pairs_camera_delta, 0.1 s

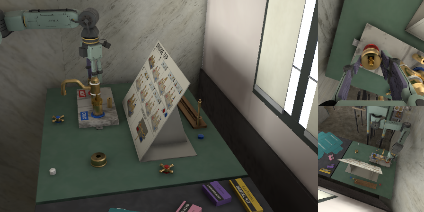R -270 -117 1511, -2 88 47, 62 38 -69, 47. Base. Camera 1456, 2 -89 -46

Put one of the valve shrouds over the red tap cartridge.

position x=+0 y=+1 z=+0 grip=-7 | base forward=+0 left=+0 turn_left=+0.0
